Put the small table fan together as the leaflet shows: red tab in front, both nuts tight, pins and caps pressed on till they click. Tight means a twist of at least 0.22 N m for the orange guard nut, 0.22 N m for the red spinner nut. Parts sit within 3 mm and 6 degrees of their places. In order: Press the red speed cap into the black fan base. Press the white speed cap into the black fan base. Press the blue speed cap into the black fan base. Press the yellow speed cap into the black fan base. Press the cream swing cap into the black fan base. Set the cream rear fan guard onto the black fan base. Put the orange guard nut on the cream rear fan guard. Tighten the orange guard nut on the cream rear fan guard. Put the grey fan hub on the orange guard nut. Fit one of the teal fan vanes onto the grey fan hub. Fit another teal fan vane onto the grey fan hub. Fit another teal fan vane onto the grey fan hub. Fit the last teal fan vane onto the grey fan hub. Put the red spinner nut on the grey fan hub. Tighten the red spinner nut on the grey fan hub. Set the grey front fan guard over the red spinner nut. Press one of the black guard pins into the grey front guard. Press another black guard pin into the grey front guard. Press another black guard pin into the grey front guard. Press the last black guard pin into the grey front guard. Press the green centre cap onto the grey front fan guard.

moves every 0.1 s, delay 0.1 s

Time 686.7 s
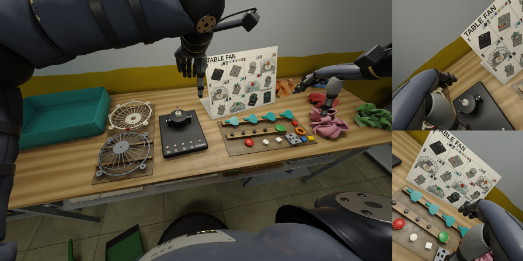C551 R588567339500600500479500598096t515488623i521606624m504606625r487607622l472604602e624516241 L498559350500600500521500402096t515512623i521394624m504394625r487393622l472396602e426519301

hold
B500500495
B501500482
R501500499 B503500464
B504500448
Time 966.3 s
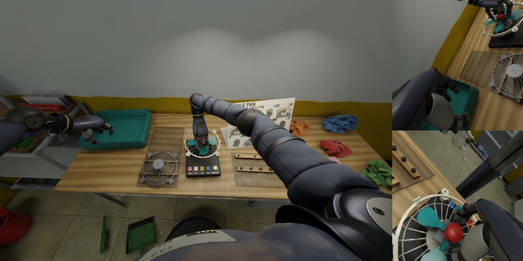C551 R507653363498600500522501403052t515513624i524580625m506580625r490540566l478539560e544583328 L400614337493600505442500418026t515481624i515424625m506456574r490460566l479461560e361563241

R501500499t500512500i500488500m500488500
Rt500512500i500488500m500488500
Rt500504500i500496500m500496500
Rt500505499i499498499m500498499r500500499l501500499
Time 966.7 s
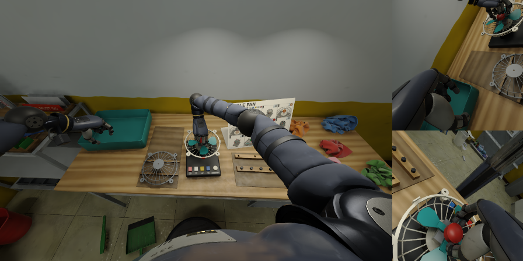C551 R507653363498600500522501403035t515522624i524571626m506572626r490540566l478539560e544583328 L400614337493600505442500418026t515481624i515424625m506456574r490460566l479461560e361563241

Rt501517496i499493498m500493497r500500497l501501498
Rt503528491i498486496m500487495l501500497
Rt503528491i499486496m500487495r500500497
Rt503528491i498483496m500485495r500500497l500500498
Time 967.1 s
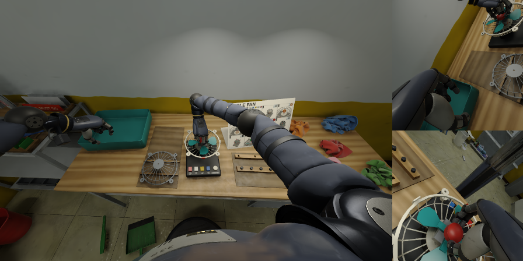C551 R507654363498600500522501403031t515525624i523570625m506571625r490540563l479539557e545583328 L400614337493600505442500418026t515481624i515424625m506456574r490460566l479461560e361563241

Rr500500497l501500498
R500500499500501500500i498484496r500500497l501501498
R500500500500512500500t503529490m499486495r500500497l501501498
R500500500500525500500l500500498e518502500
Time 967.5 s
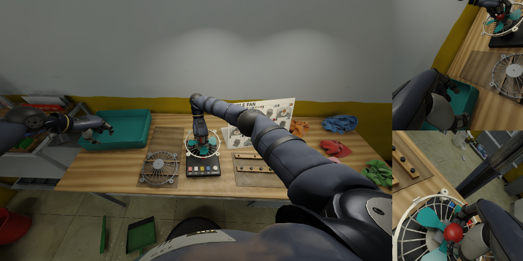C551 R507654363498600500515501401030t515524624i524569625m507570625r490540560l479540554e545583328 L400614337493600505442500418026t515481624i515424625m506456574r490460566l479461560e361563241

R500500500501539500500r500501497l500500498
R500500500501548500500
R500500500500553501500e553510491
R500500500500554501500r499501499l500501499
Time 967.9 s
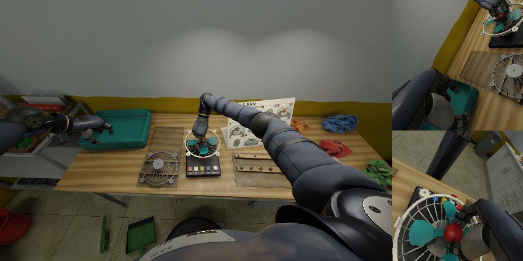C551 R507653363499600502452501412030t515524624i524570625m506569625r490541557l479540552e562586327 L400614337493600505442500418026t515481624i515424625m506456574r490460566l479461560e361563241

R500501500500554500500
R500501500500554500500e553506480
R500501500500552500500r500502499l500501499
R500501500500550500500
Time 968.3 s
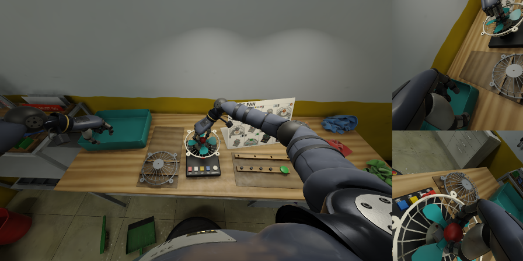C551 R507653363501600502407502463030t515524624i524570625m506569625r490542557l478541552e579589321 L400614337493600505442500418026t515481624i515424625m506456574r490460566l479461560e361563241

R499501499500547500500
R499501499500545500500e522510481
R499501499500544500500e512526476
R498501500500545500500e501540471
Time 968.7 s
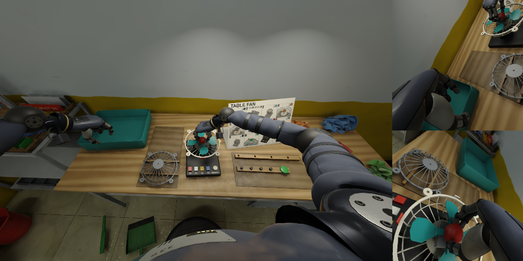C551 R507653363502600500407502538030t514524624i524569625m506569625r490543556l478542551e594593311 L400614337493600505442500418026t515481624i515424625m506456574r490460566l479461560e361563241

R498501500500547500500e489544472
R499501500500550499500
R499501501500553499500
R499501501500555499500t506529490m500488496
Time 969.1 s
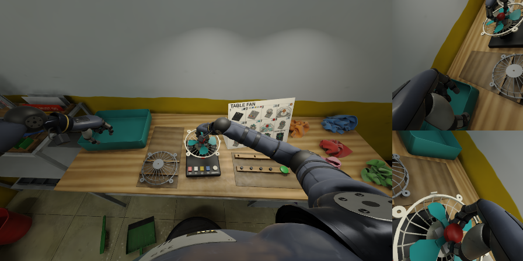C551 R507654363501600499446501584030t513524624i524569625m506569625r490543556l478542551e590606303 L400614337493600505442500418026t515481624i515424625m506456574r490460566l479461560e360563241

R499501501500555499500
R499501501499555498500
R499500501499554498500
R499500501499547499500
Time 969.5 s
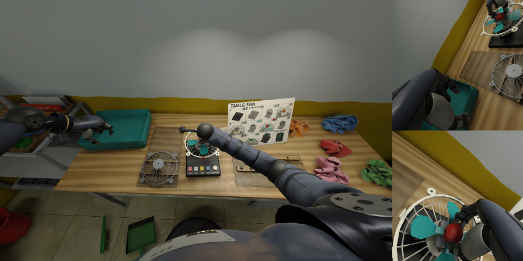C551 R507654363500600498523502597030t514524624i524569625m505568625r490543556l478542551e573617300 L400614337493600505442500418026t515481624i515424625m506456574r490460566l479461560e361563242

R499500501499537499500t505528490i498486496m500490496
R499500501499522499500
hold
hold
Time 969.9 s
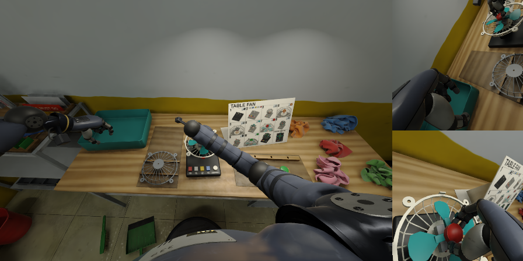C551 R507654363499600499563501578030t513524624i524569625m505568624r490543556l478542551e557621299 L400614337493600505442500418026t515481624i515424625m506456574r490460566l479461560e361563242

Rt507529490m500489496
Rt505524493i498488497m500491497
Rt502509498i499496499m500497499
Rt500499500i500501500m500501500
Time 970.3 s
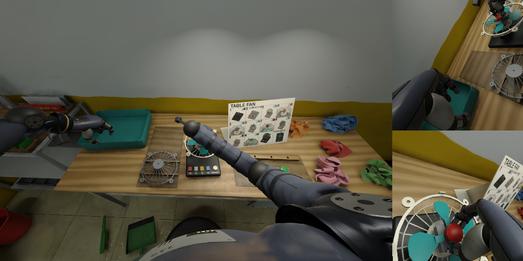C551 R507654363500600499563501578030t514523624i524569625m505569624r490543556l478542551e557621299 L400614337493600505442500418026t515481624i515424625m506456574r490460566l479461560e361563242

Rt500498500i500502500m500502500
Rt500498500i500503500m500503500
Rt500497500i500504500m500504500
Rt501491500i500509500m501511500r500499502l500499501
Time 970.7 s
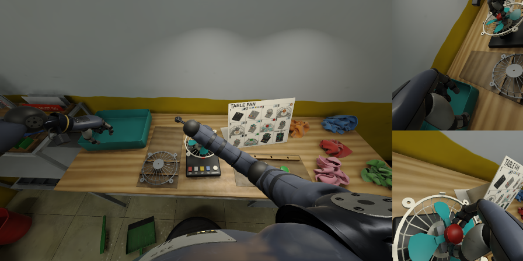C551 R507653363500600498563502578037t513520624i524572625m505572625r490543556l478542551e557621299 L400614337493600505442500418026t515481624i515424625m506456574r490460566l479461560e361563241

Rt502491500m501508500r500498506l501498505
Rt502495500r500498504l500499504
Rr500497504l500499503
R500499500500499500500r500498504l501498503
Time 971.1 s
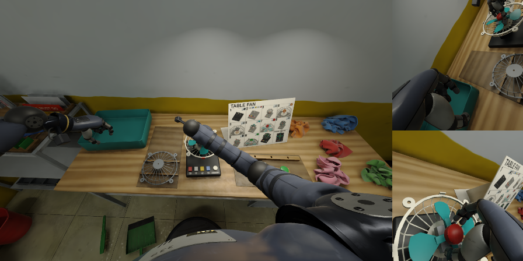C551 R507654363500600498563502578052t515512624i524580625m506580625r490541560l478540555e557621299 L400614337493600505442500418026t515481624i515424625m506456574r490460566l479461560e361563241

R500499500500488500500l501498503e513497502
R500499500500475500500
R502499500500462500500r500501502
R501500499500452500500l500501501
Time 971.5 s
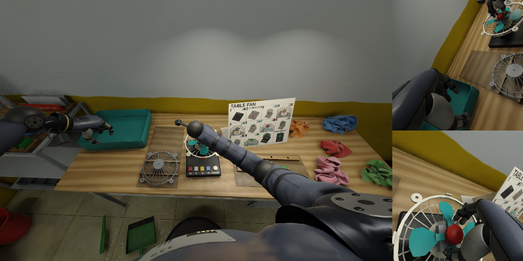C551 R507653363501600498542502591052t515513624i524580625m506580625r490539564l479538558e562620300 L400614337493600505442500418026t515481624i515424625m506456574r490460566l479461560e361563241

R501499499500447500500e552481502
R500500499500446501500l500501501
R500500500500446501500r500500501
R500500499499446501500
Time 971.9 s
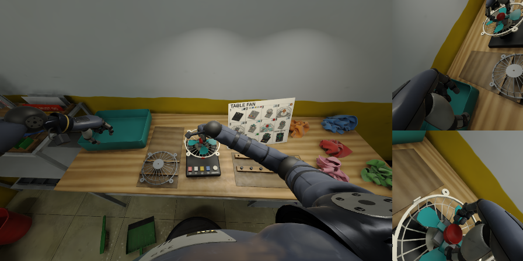C551 R507653363503600499467502594052t515513624i524580625m506580625r490540566l479539559e582613300 L400614337493600505442500418026t515481624i515424625m506456574r490460566l479461560e361563241

R500498500500448501500e525467515
R500499500500451502500e518459524
R501499501499454502500e509456528
R502499502499456501500e498466525
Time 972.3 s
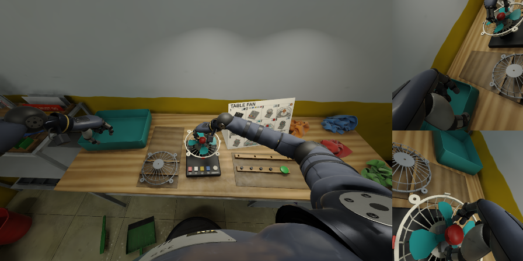C551 R507653362503600501411502546052t515513624i524580625m506580625r490540566l479539559e593599307 L400614337493600505442500418026t515481624i515424625m506456574r490460566l479461560e361563241

R501499502500457501500
R500499501500455501500
R500499500499452501500
R499499500500449501500
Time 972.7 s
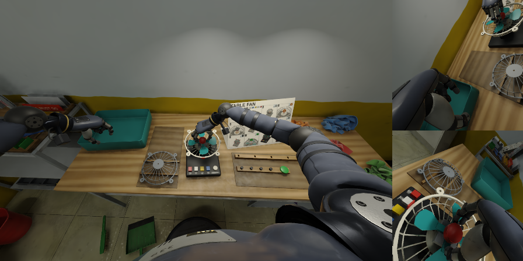C551 R507653363501600502402502483052t515513624i524580625m506580625r490540566l479539559e588590316 L400614337493600505442500418026t515481624i515424625m506456574r490460566l479461560e361563241

R499500500500447500500
R500499501500446500500e447488522
R500499500500445499500
R500499500500446499500e444483516
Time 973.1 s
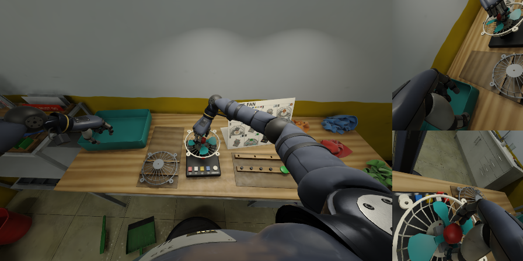C551 R507653363498600502450501413052t515513624i524580625m506580625r490540566l479539559e564587326 L400614337493600505442500418026t515481624i515424625m506456574r490460566l479461560e361563241

R500500500500447499500
R501500501500454499500
R501501500500463499500
R501501500500478499500
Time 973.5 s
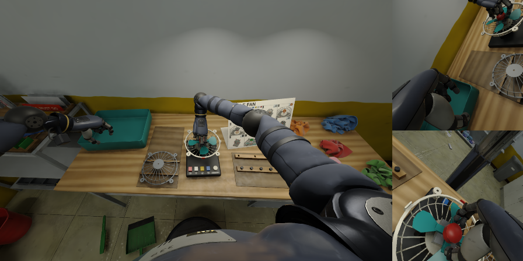C551 R507653363497600500515501401052t515513624i524580625m506580625r490540566l479539559e547583328 L400614337493600505442500418026t515481624i515424625m506456574r490460566l479461560e361563241

hold
hold
R501500501501500499500
R500500500
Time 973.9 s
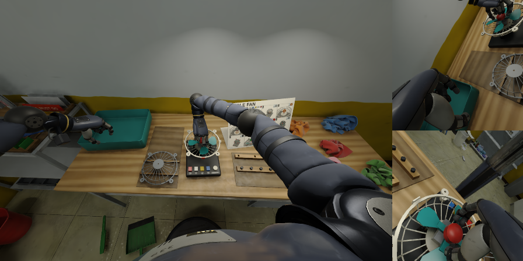C551 R507653363497600500522501403052t515513624i524580625m506580625r490540566l479539559e545583328 L400614337493600505442500418026t515481624i515424625m506456574r490460566l479461560e361563241

hold
hold
Rt500504500i500497500m500497500
R501501501t500512500i500489500m500489500
Rt500512500i500488500
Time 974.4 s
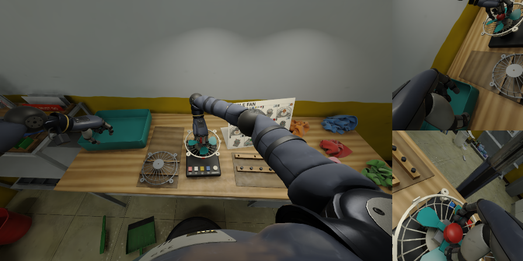C551 R507653363498600501522501403049t515514624i524578625m506578625r490540566l479539559e545583328 L400614337493600505442500418026t515481624i515424625m506456574r490460566l479461560e361563241

R500500500500502500500t500504500i500496500m500496500
R500500500500513500500t500504499i500500499r500500499
R500500500500526500500t501515496i499495498m500495497r500500497l500500498
R501500500500538500500t502527492i498488497m500489496l501500497e531505499
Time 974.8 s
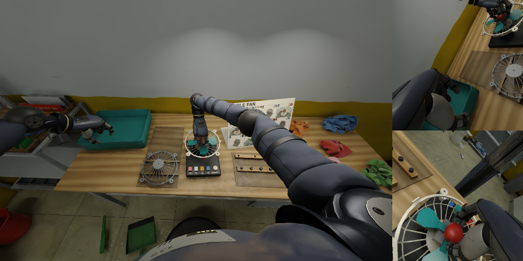C551 R507654363498600501515501401035t515522624i524572625m506573625r490540566l479539559e546583329 L400614337493600505442500418026t515481624i515424625m506456574r490460566l479461560e361563241

R501500500500547500500t503526492m500489496r500500497
R501500499500551500500t504527492i498485497m500487497r500500497l501501497
R500500498500552501500t504526491i498484496m500486496r500500497e555510487
R500500499500552501500t504527491r500500497l500501498
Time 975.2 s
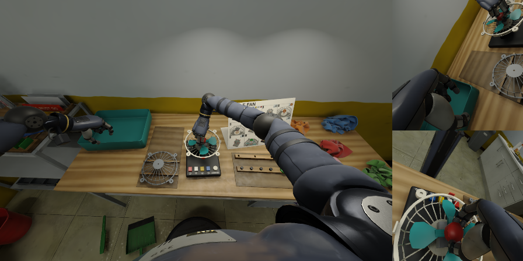C551 R507654363500600502445502417030t514525624i523571625m506570624r490540562l479540555e567587325 L400614337493600505442500418026t515481624i515424625m506456574r490460566l479461560e361563241

R500500499500552501500r500500497l500500498
R500500499500552500500
R500500499500552500500r500501497l500501498e542498482
R499500500500548501500
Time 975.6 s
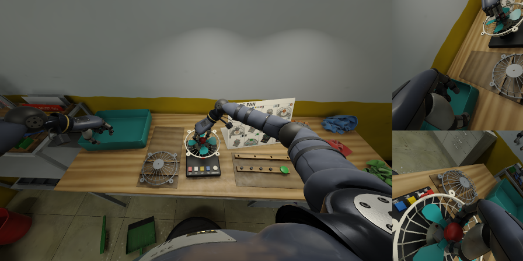C551 R507654363502600502405502469030t514525624i524570625m506570624r490540559l479540553e583590319 L400614337493600505442500418026t515481624i515424625m506456574r490460566l479461560e361563241

R499500499501544501500e524500486
R499501499500541500500t505528490m499488496r499501499l500501499e515514482
R498501500500541501500e506530477
R498500500500542500500e496540474
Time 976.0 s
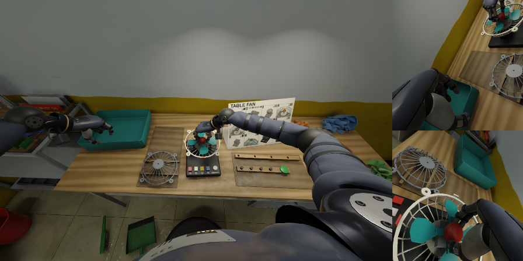C551 R507654363502600500409502541030t515525624i523570625m506569624r490541557l478542552e594594310 L400614337493600505442500418026t515481624i515424625m506456574r490460566l479461560e361563241

R499500500500545499500t504529490i499486497r500502499
R499501500500548499500
R498501501500551499500
R498501501500552500500
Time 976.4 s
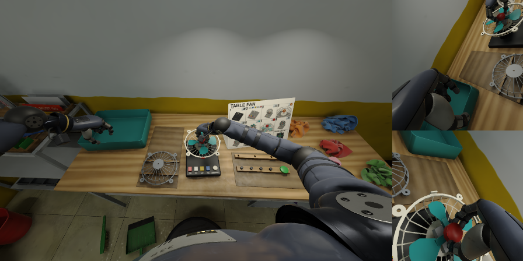C551 R507654363502600499445502584030t515525624i524570625m506569624r490543556l478542551e590605304 L400614337493600505442500418026t515481624i515424625m506456574r490460566l479461560e361563241

R499501501500552499500
R499500502500551499500
R499500502500545499500
R499500502500536498500
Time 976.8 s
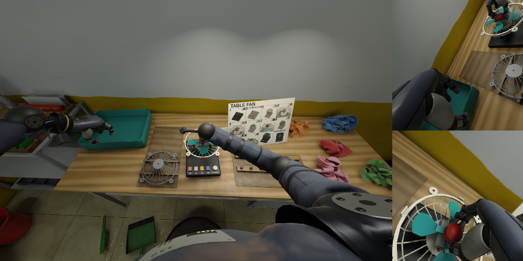C551 R507654363500600498518502598030t514524624i524569625m506568624r490543556l478542551e574616302 L400614337493600505442500418026t515481624i515424625m506456574r490460566l479461560e361563242

R499500502499521498500
R500500502499508499500
hold
Rt507529490
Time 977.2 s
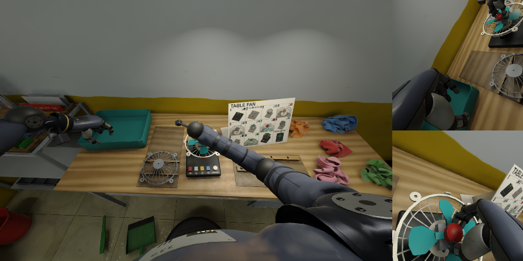C551 R507654363500600498550502587030t513524624i524569625m506569624r490543556l478542551e564618302 L400614337493600505442500418026t515481624i515424625m506456574r490460566l479461560e361563242

Rt506524493i498489497m500492497
Rt502509498i499496499m500497499
R499499502499499500500t499499500i500501500m500501500
R499499502499489500500t499498500i500502500m500502500
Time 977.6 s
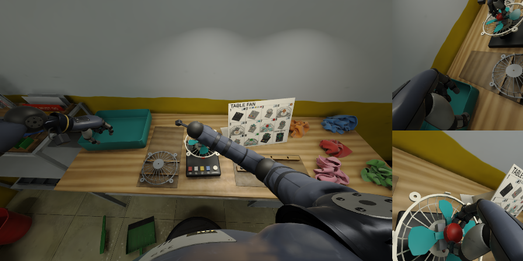C551 R507654363500600498550502587031t514523624i524569625m505569624r490543556l478542551e564618302 L400614337493600505442500418026t515481624i515424625m506456574r490460566l479461560e361563242

R499498501500475500500t500498500i500503500m500504500e525492502
R500499500500462500500t500498500i500505500m500504500
R501499499500453500500t501492499i500509500m500511500r500499502l500500502
R502500499500448500500t501492500m501508501r500498506l501498505
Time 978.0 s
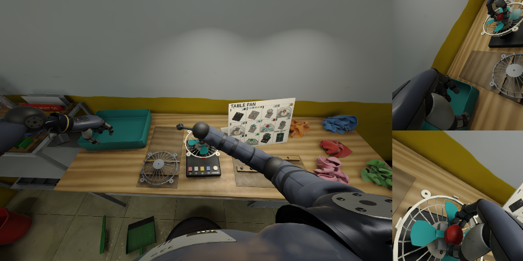C551 R507653363501600498520501598038t514519624i524572625m505572624r490543556l478542551e573616302 L400614337493600505442500418026t515481624i515424625m506456574r490460566l479461560e361563241

R501500499499447500500r500499504l500498503
R500500499499448500500t501499500r500497504l501498505e534471509
R500500499500450501500r500498504l500499504
R501500500500453501500t500502500e517469515
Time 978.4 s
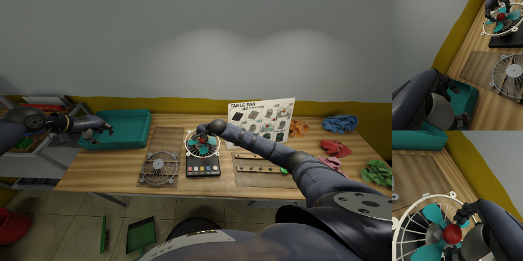C551 R507653363503600500439502580053t515512624i524580625m506580625r490540561l478540556e591603305 L400614337493600505442500418026t515481624i515424625m506456574r490460566l479461560e361563241

R501500500499456501500
R501499500499457501500r500501502l501500501
R500500500500457501500
R499500500500456501500
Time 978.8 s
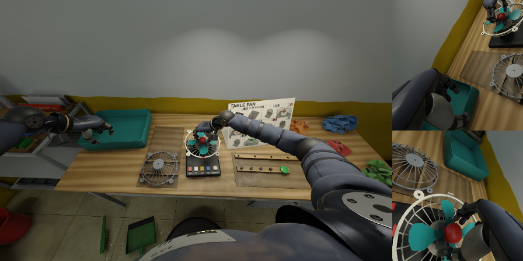C551 R507653363503600501406502535052t515513624i524580625m506580625r490539565l478539559e593596310 L400614337493600505442500418026t515481624i515424625m506456574r490460566l479461560e361563241

R500500500499453501500
R500499500499451501500
R499500500500456500500
R499501500500465500500
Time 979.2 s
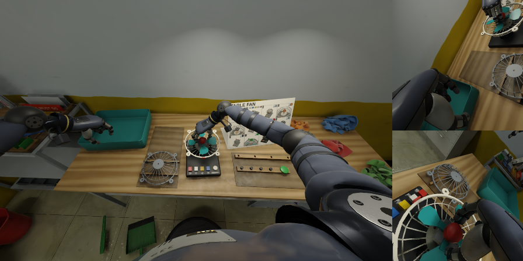C551 R507653363500600502408501460052t515513624i524580625m506580625r490540566l479539559e578594319 L400614337493600505442500418026t515481624i515424625m506456574r490460566l479461560e361563241

R500501499500479500500
hold
hold
hold
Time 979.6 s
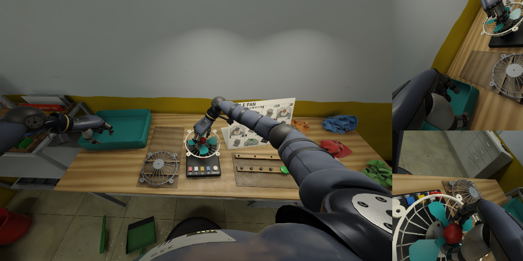C551 R507654363499600502421501438052t515513624i524580625m506580625r490540566l479539559e574593321 L400614337493600505442500418026t515481624i515424625m506456574r490460566l479461560e361563241

Rt500503500i500497500m500497500
R501500500t500512500i500489500m500488500
Ri500488500m500488500
R501500500500501500500t500504500i500496500m500496500
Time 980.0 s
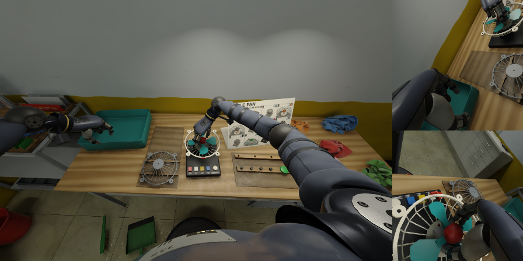C551 R507654363499600502421501438045t515517624i524576625m506577625r490540566l479539559e574593321 L400614337493600505442500418026t515481624i515424625m506456574r490460566l479461560e361563241

R500500500500508500500t501505499i499499500m500498499r500500499l500500499
R501501501500517500500t502517496i498494499m500493497r500500497l500500498
R501501500500525500500t503528491i498487497m499487495l500500497
R500500500500531500500t503527491i498486496m499487495r500500497e526502488
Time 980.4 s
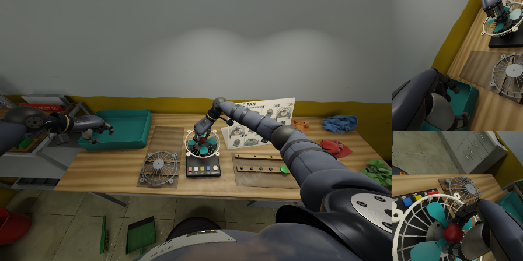C551 R507654363500600502414501448033t515523624i524572625m507572625r490540565l479539559e577594319 L400614337493600505442500418026t515481624i515424625m506456574r490460566l479461560e361563241

R500500500500534500500t503528491i498483496m499484495r500500497l501500497
R500499500500534500500
R500499500500534500500r500500497l501501498
R500500501500534500500r500500497l500500498
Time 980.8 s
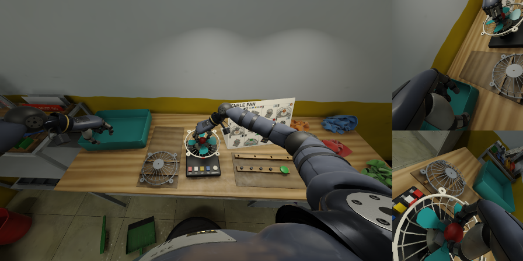C551 R507654363501600501400501499031t515525624i523571625m506571625r490540561l479539555e590595312 L400614337493600505442500418026t515481624i515424625m506456574r490460566l479461560e361563241

R501500501500534500500t503526492i499486497m500487496l500500498
R501500500500534500500t502520495i499490498m500490497r500501498l500500498
R501500501500535499500t503523493i499488497m500488496l500501498
R500500500499535499500t504521494i498489497m499489496r499501499
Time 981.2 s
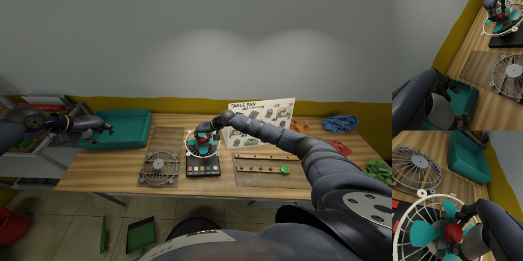C551 R507654363501600501409501542031t513525624i524570625m506570625r491540558l479540553e594596309 L400614337493600505442500418026t515481624i515424625m506456574r490460566l479461560e361563241

R499499500500535500500t506520494i498488497r499501499l500501499
R499499500500534500500t507523493i497487496m499489496l500501499
R500499501500534499500t509526491i497486496m500488496r500501499
R500499501500534499500t510528491i497485496m500487496r500502499
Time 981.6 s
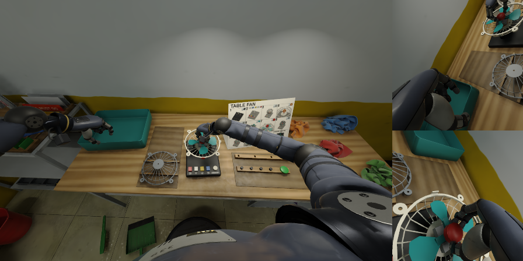C551 R507654363501600499440501580029t510526623i525570625m506569625r490541557l478541551e592602305 L400614337493600505442500418026t515481624i515424625m506456574r490460566l479461560e361563241

R500499501500530499500
R499499501500523499500t511528491
R500499501500514499500t513527491i497487496m499489496
Rt514525492i497488497m499490497
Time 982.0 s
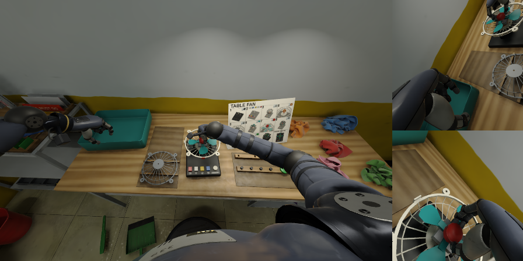C551 R507654363502600499480501598028t508525623i525568625m506568625r490543556l478541551e585609303 L400614337493600505442500418026t515481624i515424625m506456574r490460566l479461560e361563241

Rt515523493i497490497m500491497
Rt515522494m500492497
Rt511516496i498493498m500495498
R499499500t503506499i499497499m499498499
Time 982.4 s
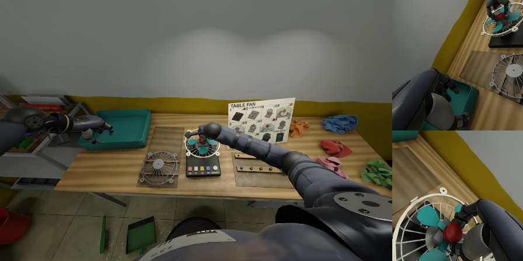C551 R508654363502600499482501598028t510525624i524569625m506568625r490543556l478541551e584609303 L400614337493600505442500418026t515481624i515424625m506456574r490460566l479461560e361563241

Rt499499500i501500500m499501500
Rt499498500i500501500m500502500
R499499500t500497500i500503500m500503500
Rt501497500i500504500m500505500
